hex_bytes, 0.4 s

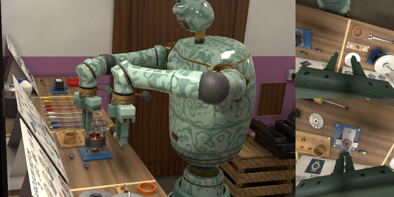R -188 563 1423, 0 100 0, 70 0 -71, 7. L -48 512 1208, 0 100 -1, 34 -1 -94, 41. Base. Camera 682, 2 30 96, 100 -7 0

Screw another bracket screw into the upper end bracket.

8057F57F48057F8BC7FF2800800800800800800A1B800800800
